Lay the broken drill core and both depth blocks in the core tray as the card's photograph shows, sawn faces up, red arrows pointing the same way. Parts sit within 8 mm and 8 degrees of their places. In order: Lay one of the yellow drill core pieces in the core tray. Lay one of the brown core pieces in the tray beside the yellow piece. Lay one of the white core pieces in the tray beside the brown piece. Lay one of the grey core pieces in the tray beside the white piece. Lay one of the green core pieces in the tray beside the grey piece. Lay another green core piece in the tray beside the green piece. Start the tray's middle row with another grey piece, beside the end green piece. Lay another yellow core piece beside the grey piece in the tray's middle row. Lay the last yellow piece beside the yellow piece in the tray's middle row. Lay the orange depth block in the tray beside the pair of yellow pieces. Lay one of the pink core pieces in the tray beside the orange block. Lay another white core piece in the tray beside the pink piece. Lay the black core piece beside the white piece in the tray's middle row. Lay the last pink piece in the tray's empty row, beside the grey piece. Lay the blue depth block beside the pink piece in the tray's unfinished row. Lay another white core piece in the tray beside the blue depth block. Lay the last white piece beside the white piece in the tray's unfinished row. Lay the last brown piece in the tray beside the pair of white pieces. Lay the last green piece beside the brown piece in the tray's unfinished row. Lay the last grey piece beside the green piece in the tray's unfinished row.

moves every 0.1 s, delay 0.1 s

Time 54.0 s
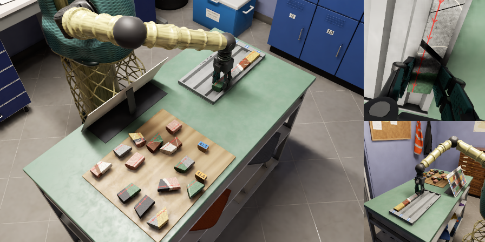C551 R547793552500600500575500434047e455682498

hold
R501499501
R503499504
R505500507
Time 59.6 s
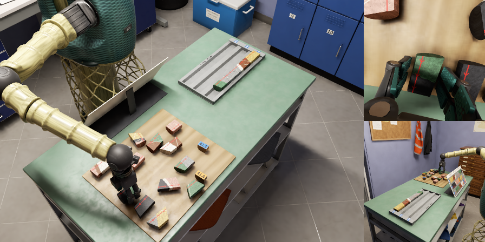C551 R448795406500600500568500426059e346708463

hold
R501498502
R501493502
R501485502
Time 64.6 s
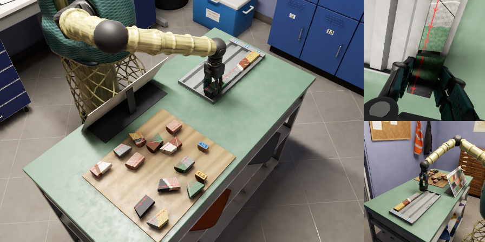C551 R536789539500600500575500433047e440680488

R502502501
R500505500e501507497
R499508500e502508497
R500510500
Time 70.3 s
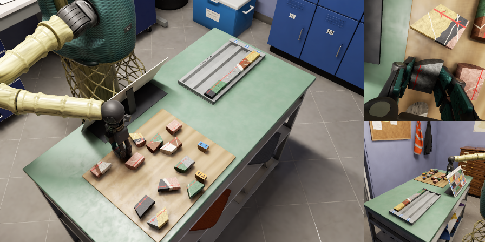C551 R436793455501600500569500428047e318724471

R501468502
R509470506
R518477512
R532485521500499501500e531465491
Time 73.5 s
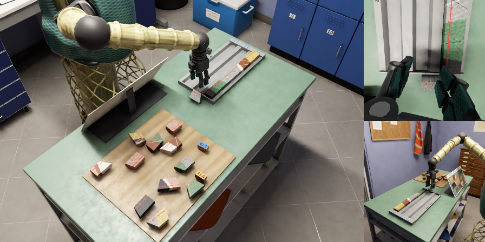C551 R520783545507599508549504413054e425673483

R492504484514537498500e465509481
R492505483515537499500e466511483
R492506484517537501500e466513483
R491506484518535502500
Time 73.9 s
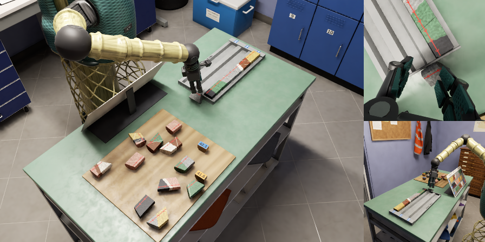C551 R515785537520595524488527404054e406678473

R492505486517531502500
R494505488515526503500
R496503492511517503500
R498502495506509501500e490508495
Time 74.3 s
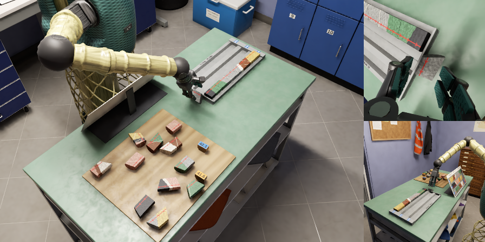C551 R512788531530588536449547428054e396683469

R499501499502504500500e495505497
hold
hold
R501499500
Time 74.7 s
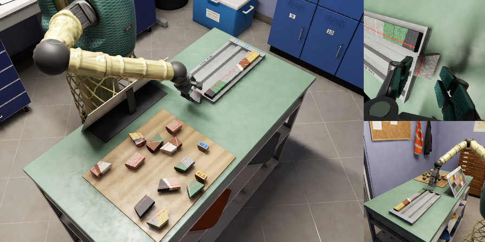C551 R512788530532587537445549433054e394684468

R501501501
R503508503500500501500
R505515506499500502500
R506517507
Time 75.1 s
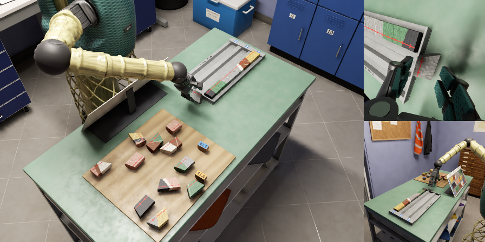C551 R513790531531588537444548432054e398684469

R506514507
R503510504
R502507503
R501504502
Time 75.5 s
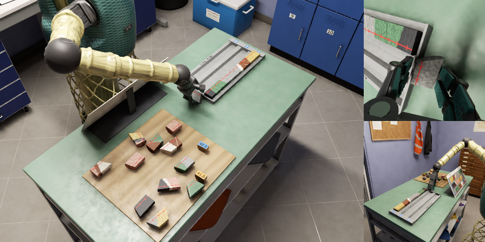C551 R515796533530588536444547432054e403684470

R501502501500500500485
hold
hold
hold
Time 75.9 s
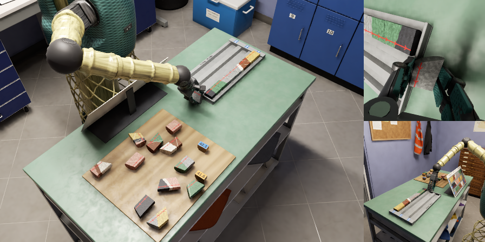C551 R515797533530588536444547432047e404685470

R500499501
R500492500e495499499
R499483499e490497499
R498476499e487493500
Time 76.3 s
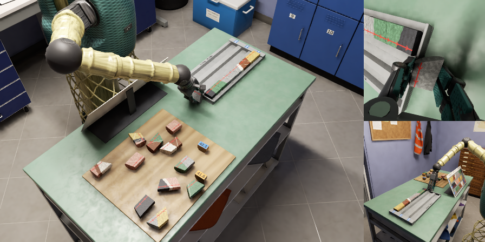C551 R515795533530588536444547432047e404685470

R499473500499499500500e489491502
R502474503497495499500
R503479506494489498500
R504488510489480498500
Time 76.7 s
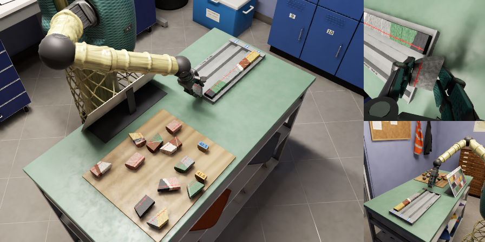C551 R515783534529589534451545425047e400680471

R506495513484472497500e525490510
R507499515483467497500e530491512
R507500516483465498500e532491514
R506500517484463499500e532493515
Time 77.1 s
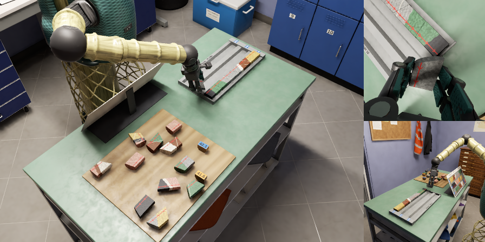C551 R518782540518596522495524403047e412675476

R507500517485462501500e534494516
R507501517486463502500e534495517
R507501516487463503500e534496518
R506502515489466504500e531498517
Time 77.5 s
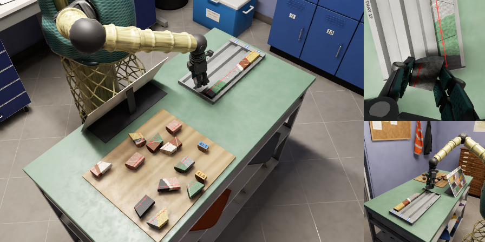C551 R521783547506599508550504413047e427673484

R505503513492472504500e526499515
R503503508495481503500e518500510
R501504504497489502500e511502505
R500512502e509506502
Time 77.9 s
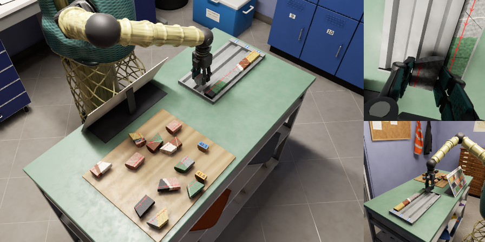C551 R522785551500600500574500433047e435673488

R500520501500499500500e509509501
R500519501e507509500
R500513501e505507499
R500505500
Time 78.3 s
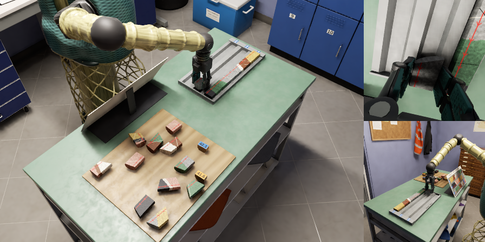C551 R522792551499600500575500434047e439677488

hold
hold
hold
R496503498
R493506495
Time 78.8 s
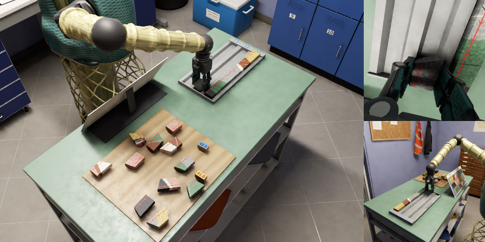C551 R522793551500600500575500434047e438677488

R494506494500499499500
R497505496500499500512
hold
hold
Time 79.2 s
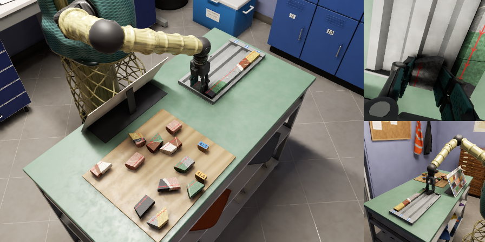C551 R520796549500600500575500434058e437678487

hold
R499498499
R499489499
R499477498499500500500e489490499
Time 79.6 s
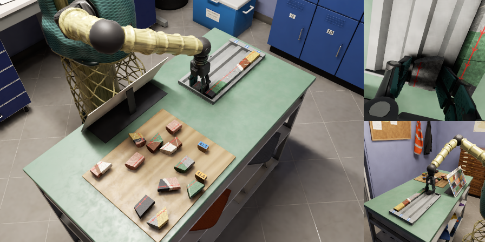C551 R520795549500600500575500434059e437678487

R497470490e482489496
R495471479e475491491
R492476462500501500500e466496485
R488483448e459501480
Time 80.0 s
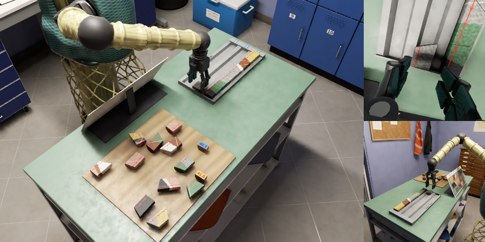C551 R518782539501600499575499433059e425674483

R485491440500501500500e458507479
R485496436500501501500e459511480
R485500435500502501500e460513481
R485500434e462513483
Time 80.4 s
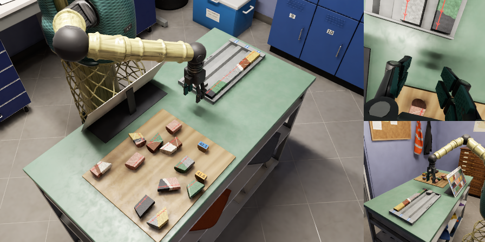C551 R511779511500600501573500432059e406678473

R484501435499501500500e465513486
R484501435499501500500e468513488
R484500435499502500500e471513490
R485500434e475512492
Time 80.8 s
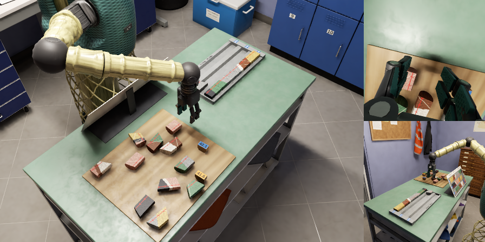C551 R504779482501600501572500430059e391684468

R485500434499501500500e478513493
R485500435499501500500e481512494
R484500435499502501500e485512495
R485500435e489510496
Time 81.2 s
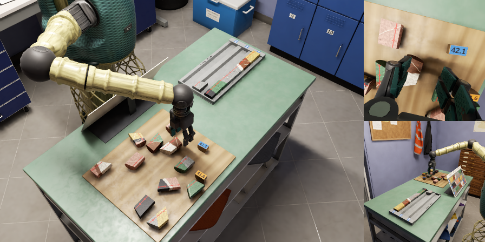C551 R498779457501600501571500429059e383689465

R485500435499501500500e493511496
R485499434498502500500e495511496
R485499434e499510497
R486500435499501500500e505511497
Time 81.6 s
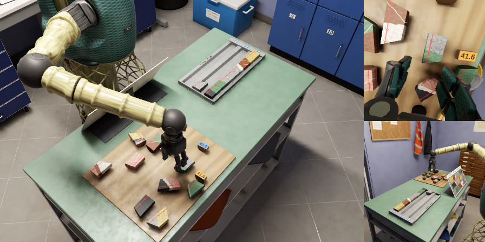C551 R491779427500600501569500428059e379694463

R486500436499501500500e510511497
R486501437498501500500e515511497
R487502442498502500500e517512498
R489505449e520513498
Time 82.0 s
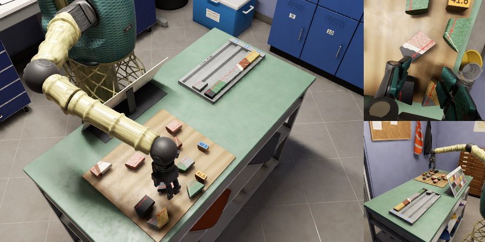C551 R483780396500600501567501426059e385701462

R491507457e518513499
R494508468
R497507480
R499505490
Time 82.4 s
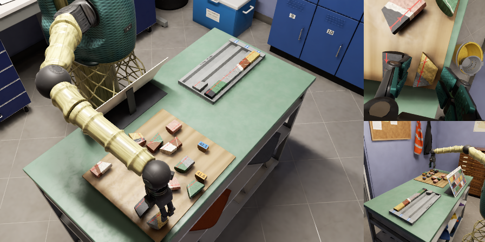C551 R479784381500600501567500426059e392706461

R501503497
R502500500499501500500
hold
hold
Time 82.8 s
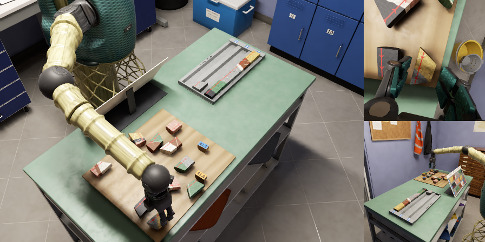C551 R479785380500600500566500425059e393707461

hold
hold
R500508501500499500500
R500517500
R500520500500499501500
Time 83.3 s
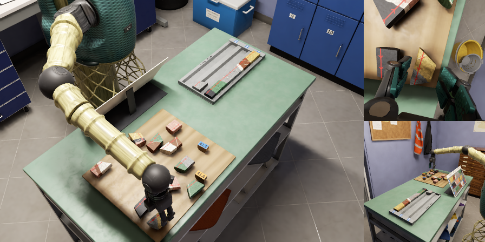C551 R479787380500600500567500426059e394708461

R500518500
R500512501
R500507501500500500480
hold
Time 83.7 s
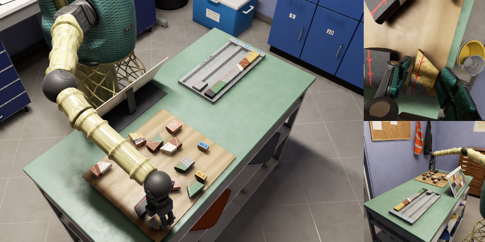C551 R480794380499600500568500426059e395711461

hold
hold
R499498501
R500490501
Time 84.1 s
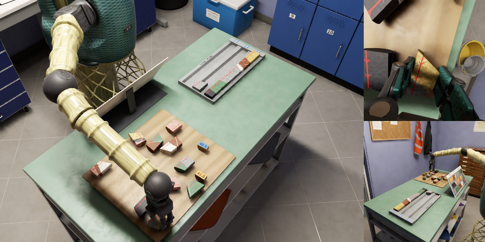C551 R480795380499600500568500426047e395711461

R500481501e495495501
R500471501
R501466503
R504468511
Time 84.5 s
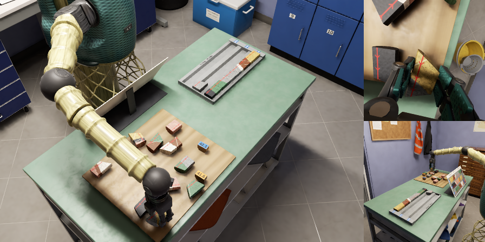C551 R479784380500600500568500426047e394707461

R507476522
R511483537
R514489551500499500500e480485501
R517494559e481489501
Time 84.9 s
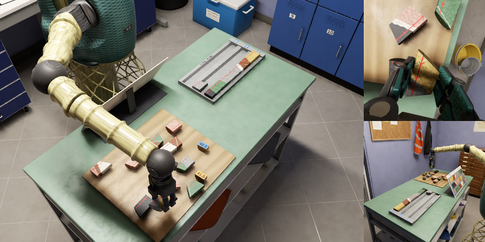C551 R484777395500600499568500427047e387699462

R518497563501499500500e486489502
R519498564501499500500e492488503
R519499565501499500500e496489503
R519498565501498500500e500490503
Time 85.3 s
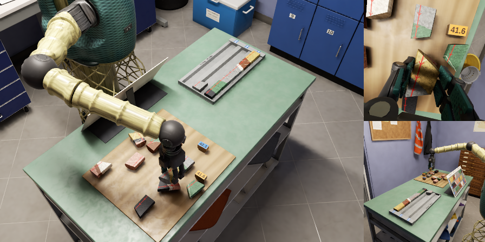C551 R492777422500600499569499428047e382694463

R519498565e504489504
R519499564501499500500e508489504
R519499565e512488505
R519498565501499500500e516488506
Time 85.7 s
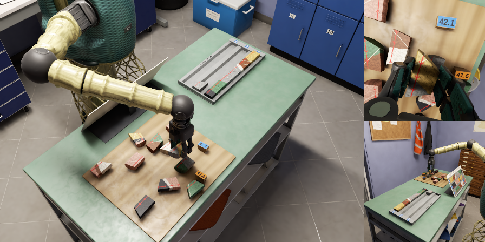C551 R499777447500600499570499429047e384690465

R519499565e519489506
R519499565501499500500e522489507
R519499565501498500500e525488508
R519499564e528488510
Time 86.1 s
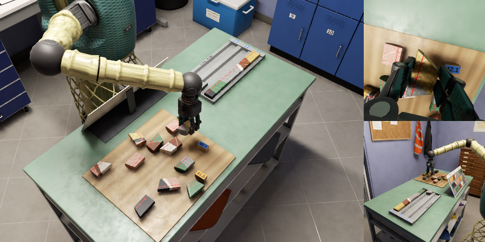C551 R508777479500600499572500430047e395683469

R520499565501499500500e531487512
R520500565501499500500e534489513
R519500565501499500500e536488515
R519499564e537488517
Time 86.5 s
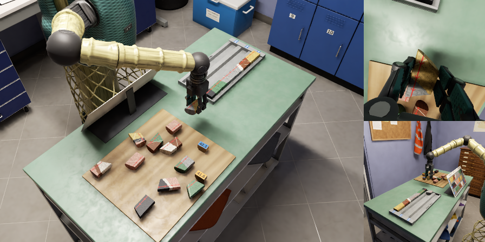C551 R516777503499600499573500431047e405679473

R519499564501499500500e538489519
R519500565501498500500e541491522
R519502565e542492524
R519504565e543494526
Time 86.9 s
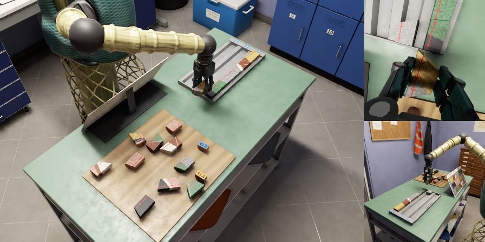C551 R525777534499600500574500433047e427672485

R519507564500499499500e544496528
R517511556e541499527
R515513548501499500500e536502524
R510512533e525505516
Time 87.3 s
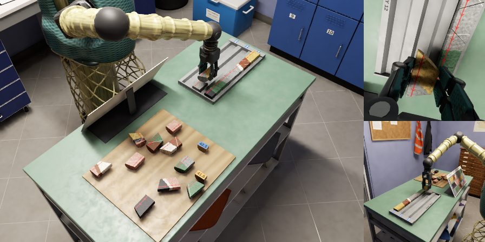C551 R532782559499600499575500434047e445671497

R505511519
R502516508
R501522503
R501519501
